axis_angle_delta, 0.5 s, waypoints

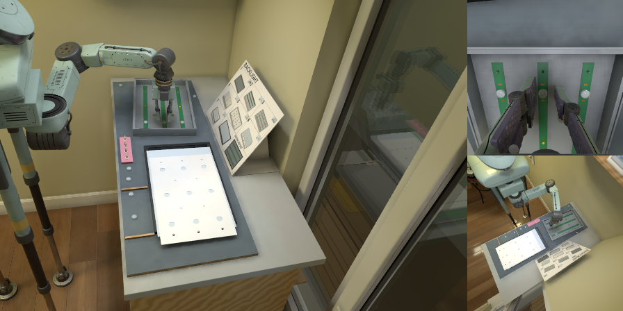R 624 180 68, 0 0 -100, -99 13 0, 26. Base. Camera 396 -1060 913, 32 71 -63, 94 -31 13

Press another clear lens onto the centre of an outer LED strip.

position: -6.5 -17.6 1.0; rotation: -0.39 0.91 -0.12 0.1
base: 0.0 0.0 0.0
